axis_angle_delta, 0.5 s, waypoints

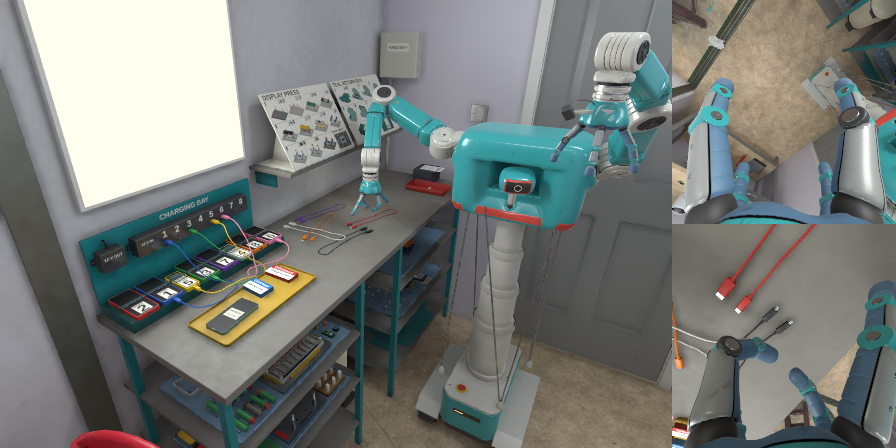R 213 -492 103, 0 0 -100, 28 96 0, 21, tips 0 -17 111, 96 0 108, 0 17 111, -93 0 111. L 539 218 488, 0 -1 -100, 0 -100 1, 126, tips 0 73 123, 73 0 123, 0 -73 123, -73 0 123. Base. Camera 1528 236 741, -75 -51 -42, -56 83 -2

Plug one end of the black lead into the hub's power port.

right position: -0.1 -1.0 -1.3; gripper: 4.6; thumb: 0.0 -1.4 0.1; index: 0.0 0.0 0.0; middle: 0.0 1.6 0.3; ring: -0.3 0.0 -0.3
left position: -0.1 0.0 0.0; middle: 0.0 0.0 0.0
base: 0.0 0.0 0.0
